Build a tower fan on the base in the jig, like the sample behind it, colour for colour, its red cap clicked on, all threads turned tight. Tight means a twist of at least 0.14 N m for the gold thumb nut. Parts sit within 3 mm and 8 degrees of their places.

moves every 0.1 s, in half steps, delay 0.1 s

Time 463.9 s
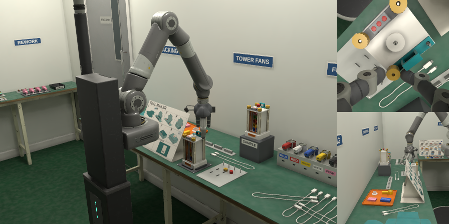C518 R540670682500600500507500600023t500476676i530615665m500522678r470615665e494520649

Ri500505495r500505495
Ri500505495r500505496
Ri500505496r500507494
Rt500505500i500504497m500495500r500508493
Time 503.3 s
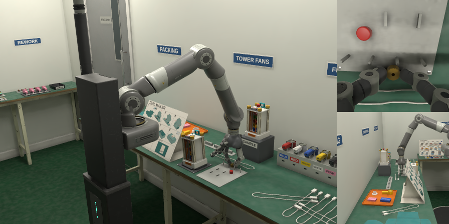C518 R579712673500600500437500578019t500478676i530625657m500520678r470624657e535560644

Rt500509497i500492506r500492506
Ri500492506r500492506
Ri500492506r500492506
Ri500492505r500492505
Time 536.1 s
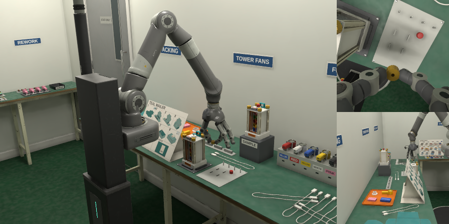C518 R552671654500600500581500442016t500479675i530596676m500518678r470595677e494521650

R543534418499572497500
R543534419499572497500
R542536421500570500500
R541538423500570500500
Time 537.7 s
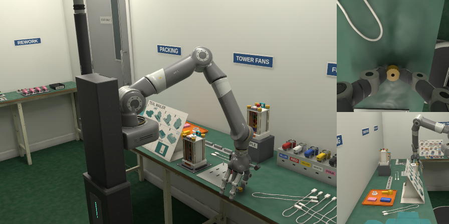C518 R576713607500600500422500438016t500479675i530596676m500518678r470595677e535565650

hold
hold
Rt500506498i500499500m500490497
Rt500502499m500497499
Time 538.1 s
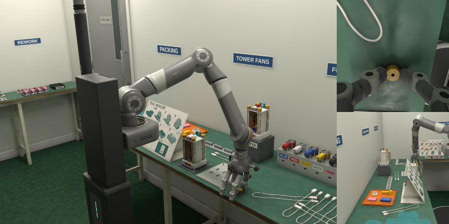C518 R576713607500600500422500437016t500479675i530596676m500519678r470595677e535565650

Rt500499500i500501500m500501500
Rt500498500i500501500m500502500
Rt500497500m500503500
Rt500495500m500504500
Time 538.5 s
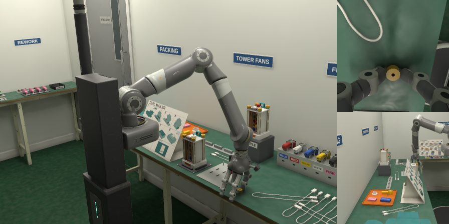C518 R576713608500600500422500437020t500477676i530596676m500521679r470595677e535565650

Rt500496500i500502499r500502499
Ri500515492r500516491
Ri500517490r500517491
Ri500514491r500516490
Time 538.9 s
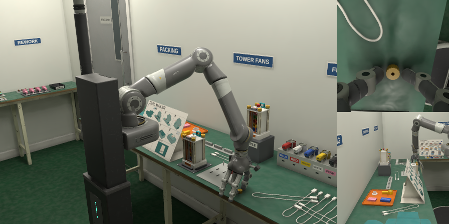C518 R576713608500600500422500437028t500473676i530605672m500524679r470603672e535565650

Ri500506495r500515489
Ri500515488r500513490
hold
Rr500505496
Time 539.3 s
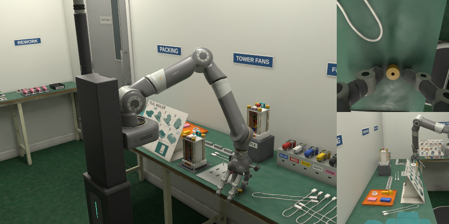C518 R576713608500600500422500437028t500473676i530616664m500525679r470622659e535565650

hold
hold
R499500502495500496500
R499500504489500490500
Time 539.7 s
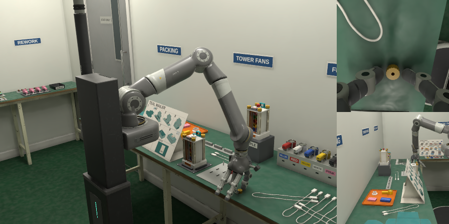C518 R576713607500600499422500437028t500473676i530625657m500525679r470625657e535565650

R498498506481500483500
R494498504475500481500
R495498502478500484500
R497500503484500486500
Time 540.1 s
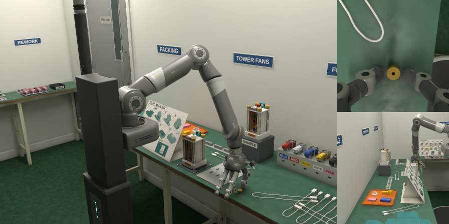C518 R576713608512598485422500437028t500473676i530625657m500525679r470625657e531562656

R499500502486500487500
R497500501485500488500e491496514
R493500502484500490500e480518552
R495502502484500490500e469540584
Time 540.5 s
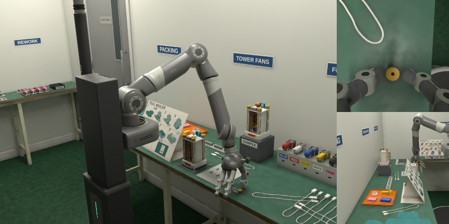C518 R575713608521594474422500437028t500473676i530625657m500525679r470625657e529560658

R499502504487500489500
R501500503487500487500
R499500504482500485500
R497502503477500481500
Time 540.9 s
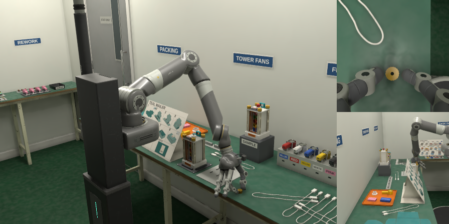C518 R575713608529589465422500437028t500473676i530625657m500525679r470625657e521571678

R496504505476500479500
R498504506476500479500
R499504502477500481500
R500504500484500486500
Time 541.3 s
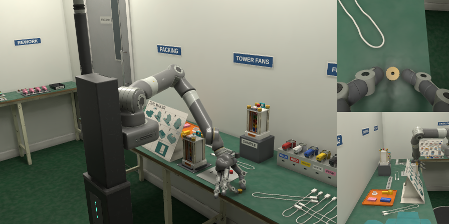C518 R575714609541576450422500437028t500473676i530625657m500525679r470625657e502592699

R499502502490500492500
hold
hold
hold
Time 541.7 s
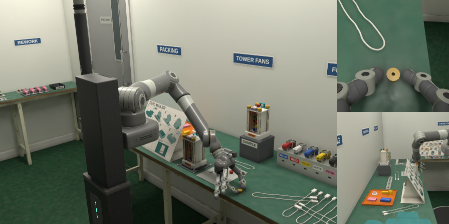C518 R575714609545571445422500437028t500473676i530625657m500525679r470625657e494601704

hold
R498502499
R499504497
hold
hold
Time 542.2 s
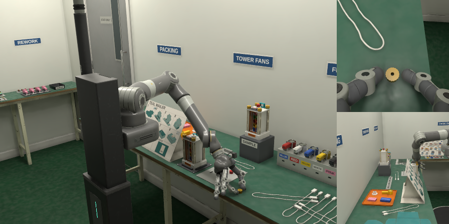C518 R575714609545571445422500437028t500473676i530625657m500525679r470625657e494602704

Rt500503500m500494499
Rt500504500
Rt500504500m500494499
R498502499t500504500m500495500
Rt500504500m500496500
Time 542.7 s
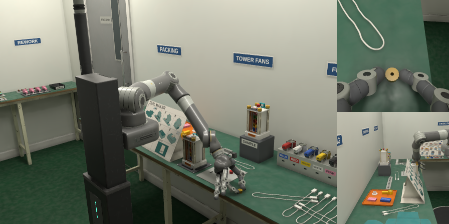C518 R575714609545571445422500437021t500476676i530625657m500519678r470625657e494602704

Rt500501500m500498500
Rt500504498i500498502m500494497r500498502
Rt500507497i500494505m500489495r500494505
Rt500509497i500490508m500488495r500491508
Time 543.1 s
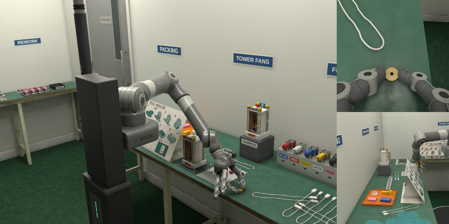C518 R575714609545571445422500437019t500476676i530625657m500518678r470625657e494602704

Rr500492507
Ri500492506r500492506
Ri500492505r500492506
Ri500492505
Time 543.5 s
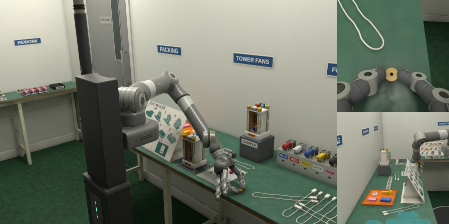C518 R575714609545571445422500437016t500477675i530615665m500517677r470614666e494602704

Ri500492505r500498501
R501500498505500504500i500492505
R501498496511500510500i500492505
R504496495518500517500t500507498i500493504m500491497r500497502
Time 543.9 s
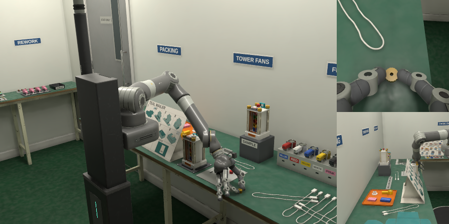C518 R575714609544572446422500437016t500477675i530604672m500517677r470607670e495601704

R504494495524500521500t500504499i500496502m500495499r500495503
R504492493528500522500t500503499i500500499m500496499r500498501
R504490493526500522500t500504499i500502498m500494498r500502499
R504492493523500519500t500505498i500501499m500492497r500501499e578398377
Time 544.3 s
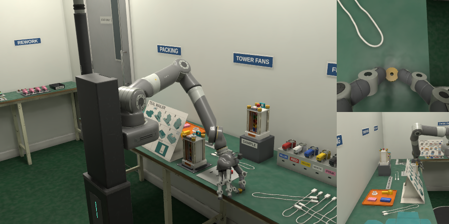C518 R575713608533585459422500437017t500477675i530598675m500518678r470604673e513581689

R506492496520500515500t500506498i500499501m500491496e557424389
R503494497518500515500t500507498i500497502m500490496r500499500e545440399
R508492496519500513500t500508498i500496502m500489496r500497502
R506496494522500516500t500507498m500490497r500495503
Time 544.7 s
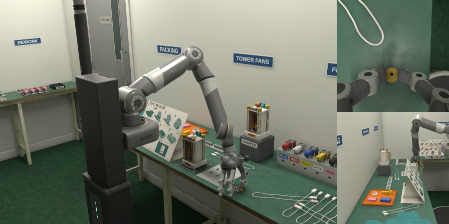C518 R576712608522594473422500437017t500477675i530598675m500517677r470605672e526563666

R504498495524498521500i500498501m500489496
R503498492526498524500m500490496r500498501
R503498491528500522500t500506498i500499500m500491497r500499500
R505500491528500522500m500490496r500499500
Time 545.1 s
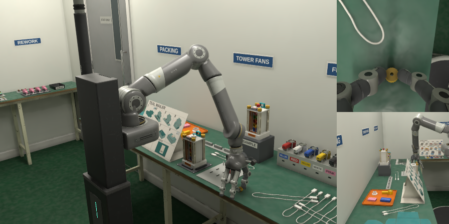C518 R577711607508599490423500437016t500478676i530595676m500517678r470600674e531562656

R505500491528500522500t500507498m500489496r500498500
R504502493528500522500t500508497m500488495r500497501
R506502494528498522500r500496502
R506504494528498522500
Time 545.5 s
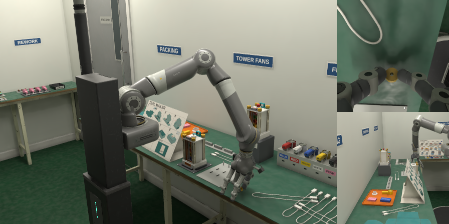C518 R577711606491599511422500437016t500478676i530595676m500517678r470598675e538567643

R506506494530500523500
R504508493530500523500
R504510493528500522500
R504510493528500522500
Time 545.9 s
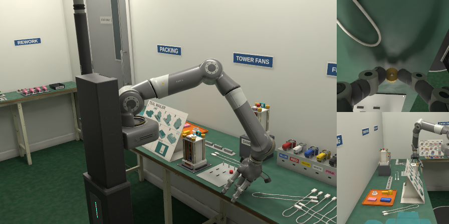C518 R578712605474591532422500437016t500478675i530595676m500517677r470595676e545577627

R504510495528500522500
R504508495527500520500
R504506495522500516500
R503504499515502512500
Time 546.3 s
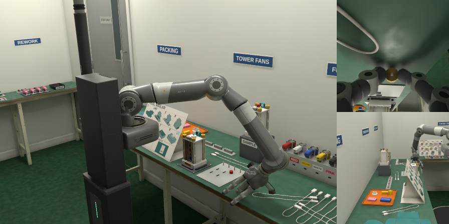C518 R579713604460578549423500437016t500478675i530595676m500517677r470595676e548592611

R500504500511502506500t500506498m500490497r500499500
R500502500506500502500t500504499m500494498r500500499
Rt500503499i500504498m500496498r500504498
Ri500507497m500495498r500507497
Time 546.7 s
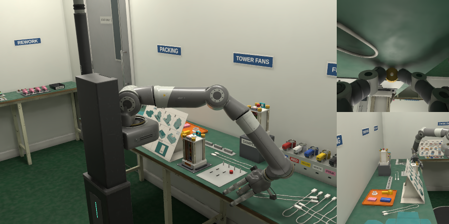C518 R579714603456571555422500437016t500478675i530595676m500517678r470594677e548599605

Ri500508497r500508496
Rt500502499i500503499m500496499r500503498
Rt500501500i500497501m500499500r500498501
Rt500499500i500494502m500501500r500495502
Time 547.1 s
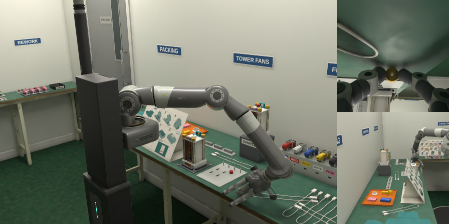C518 R579714603456571555422500437017t500477676i530602673m500518678r470601673e548599605

Rt500498500m500502500r500496502
Rt500496500m500503500
Rm500503500
Rt500498500i500508496m500504500r500507496
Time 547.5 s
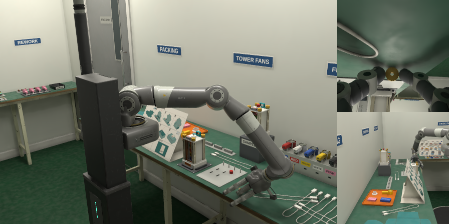C518 R579714603456571555422500437022t500475676i530596675m500520678r470597675e548599605

Ri500518490r500515492
Ri500518490r500517490
Ri500514491m500502500r500515490
Ri500512491m500501500r500513490
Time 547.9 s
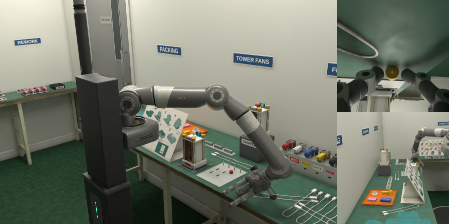C518 R579714603456571555422500437027t500473676i530608669m500524678r470607670e548599605

Ri500509493r500510492
Ri500506495r500507495
R500500500498500499500t500499500
R499500502495500496500i500501499
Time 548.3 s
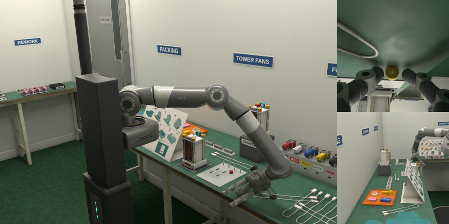C518 R579714603456571555422500437028t500473676i530623658m500525678r470623658e548599605

R497498503488500492500
R496496505480500485500
R496494505474500478500
R496494505470500477500
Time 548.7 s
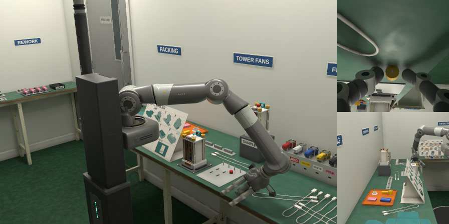C518 R579714603459576550422500437028t500473676i530624657m500525678r470625657e548591611

R496494505470500477500
R496494505470500477500
R496494507470500477500
R496496507470500477500
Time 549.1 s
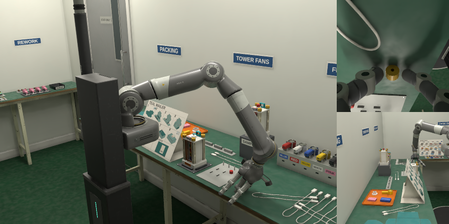C518 R579713604477592530422501437029t500473676i530624657m500525678r470624657e545576628

R494498506470498477500
R494500506471498479500
R496498507472500478500
R497498508470500477500
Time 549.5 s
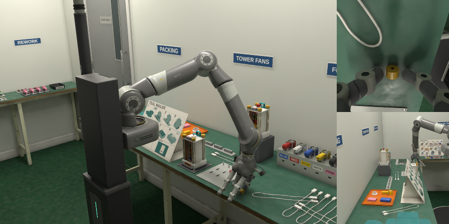C518 R578713605493599509423500437029t500473676i530624657m500525678r470624657e539567643

R496500507470500477500
R496502507470500477500
R496502505472500478500
R496502505479500482500
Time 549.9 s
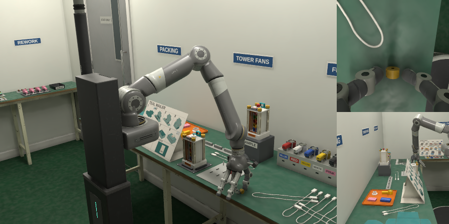C518 R577712606509599490423500437029t500473676i530624657m500525678r470624657e532563656

R499502504484500486500e490494511
R497504501487500489500
R494504504486500491500
R496502505485500488500
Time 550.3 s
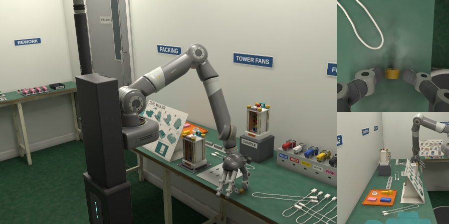C518 R577713606521594475423501437029t500473676i530624657m500525678r470624657e529562660

R498502506484500486500
R501502504482500485500
R499502504481500483500
R497502503477500481500
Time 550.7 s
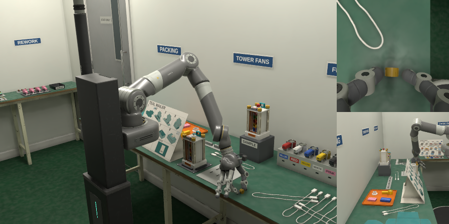C518 R576713607530588463423500437029t500473676i530624657m500525678r470624657e518576683

R499502504479500482500
R499502502485500488500
R500502500492500493500
hold
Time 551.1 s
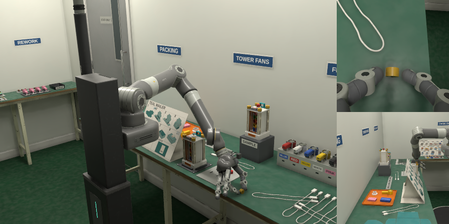C518 R576713607540578451423500437029t500473676i530624657m500525678r470624657e504593698

hold
hold
hold
R498502499
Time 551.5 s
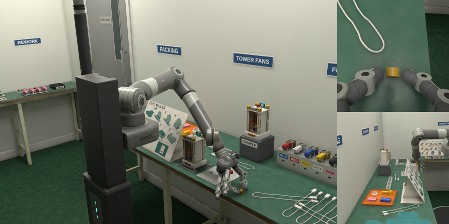C518 R576714607541577450423500437029t500473676i530624657m500525678r470624657e502595700

R497504501
hold
hold
Rt500504500m500495500
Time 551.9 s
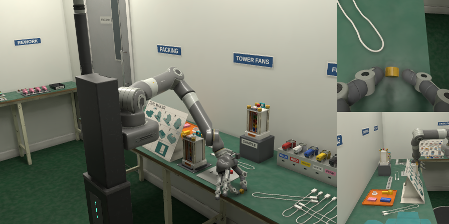C518 R576714607541576450423500437029t500473676i530624657m500525678r470624657e501596700

hold
Rt500504500m500495500
Rt500505500m500495500
Rt500505500m500495500
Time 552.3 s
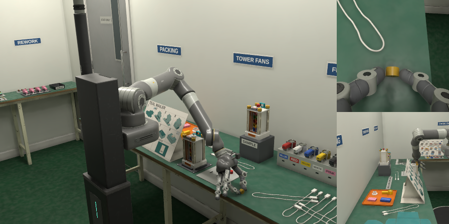C518 R576714608541576450423501437022t500475676i530624657m500520678r470624657e501596700

Rt500505500m500495500
Rt500502499i500499501m500496498
Rt500505498i500494505m500491496r500497503
Rt500508496i500493506m500487494r500492506
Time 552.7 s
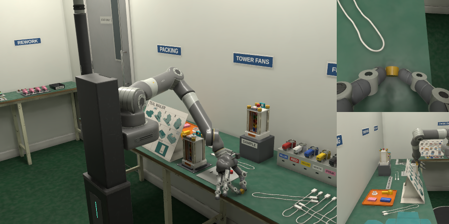C518 R576714608541576450423501437018t500477676i530624657m500518679r470624657e501596700

Ri500492506r500492506
Rt500509497i500492506m500488496r500492506
Ri500492506r500492506
Ri500492505r500492505
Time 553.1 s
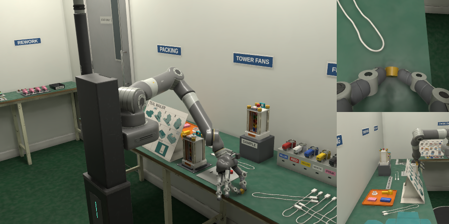C518 R576714608541576450423500437016t500478675i530614665m500517677r470615665e501596700

Ri500492505r500492505
Ri500492505r500492505
R500502500503500503500i500492505r500492505
R501500498508500509500i500492504r500492505
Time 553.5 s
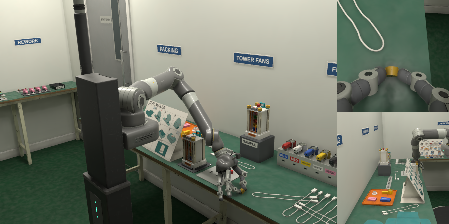C518 R576714608541576450423500437016t500478675i530606671m500517678r470606670e501596700

R501498498516500514500r500493503
R501494498524500521500e586396411
R503492497526500522500t500507498i500496502m500489496r500497501e589388389
R506492496525500519500t500506498m500491497r500497501e574408388
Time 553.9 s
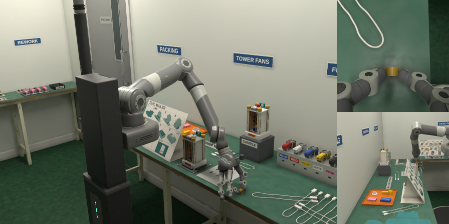C518 R576713608531587462423500437016t500478675i530598675m500517678r470597675e513582689

R503492497523500519500t500507498m500489496r500498501e559422391
R503490499523500519500t500508497i500499500m500488495e543446411
R504490495523500519500m500487495e530474436
R502494494524500521500t500509497
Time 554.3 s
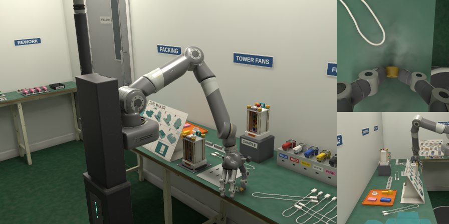C518 R576712608519596478423501436016t500478676i530594677m500517678r470595676e526565668

R501496496528500524500
R502498494529500525500
R502500494531500526500
R501500496531500526500
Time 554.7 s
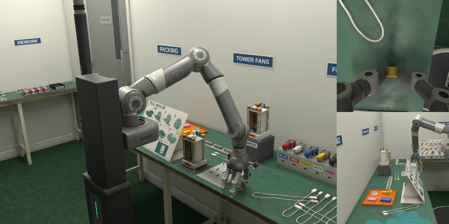C518 R576711607502600498423500437016t500478676i530594676m500517678r470595676e532565657

R503502497529500525500
R503504497529500525500
R503504497532500524500
R501506496532500524500
